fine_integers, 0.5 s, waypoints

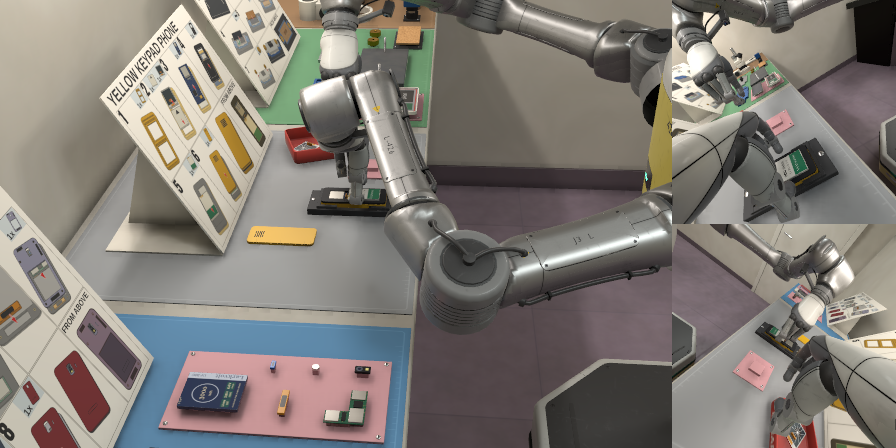R 650 -162 85, -1 0 -100, 0 100 0, 15, tips 16 29 122, 18 73 123, 7 47 80, -11 43 71. L 607 28 31, -11 -1 -99, -4 100 0, 28, tips 15 -20 122, 17 -81 123, 6 -47 78, -11 -44 70. Base. Camera 467 1250 740, 13 -84 -53, -99 -13 -4
65045,-16221,8518,-26,-31327,0,1503,1609,2860,12199,1752,7289,12338,713,4678,8024,-1068,4333,7120,60678,2785,3055,562,-30347,87,2820,1461,-1984,12247,1664,-8116,12347,643,-4732,7805,-1103,-4356,6982,0,0,0

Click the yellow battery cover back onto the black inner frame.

65044,-16238,8500,-25,-31329,4,1501,1565,2863,12193,1728,7279,12329,712,4690,7959,-1074,4347,7079,66366,7703,6133,348,-30792,75,2830,1394,-1983,12242,1657,-8133,12350,622,-4677,7969,-1104,-4345,7009,6,-2,-3
